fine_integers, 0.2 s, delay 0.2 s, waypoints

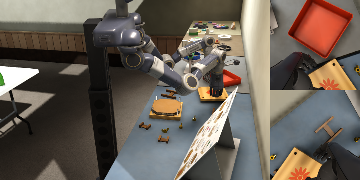R 568 81 951, 10 68 -72, -4 -72 -69, 60, tips 15 9 124, 21 84 125, 4 84 125, -12 85 121, -27 87 109. L 580 264 949, 5 -69 -73, -4 -73 69, 60, tips 15 -9 125, 21 -84 125, 4 -85 125, -12 -85 121, -27 -87 109. Base. Camera 142 -1363 1658, -4 90 -44, 100 2 -5
56792,8129,95053,-23786,994,-1035,5980,1500,942,12447,2107,8411,12545,392,8432,12526,-1223,8468,12150,-2717,8708,10933,58047,26406,94914,23838,-197,796,6035,1505,-906,12451,2079,-8415,12540,397,-8467,12543,-1208,-8489,12148,-2742,-8667,10932,0,0,0

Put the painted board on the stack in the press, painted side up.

56927,8715,92879,-23794,949,-1075,5968,1514,898,12448,2110,8371,12547,381,8509,12525,-1227,8546,12150,-2709,8753,10939,58067,25797,93014,23836,-196,795,6072,1492,-862,12452,2080,-8318,12539,394,-8502,12543,-1213,-8524,12147,-2741,-8672,10930,-34,28,0
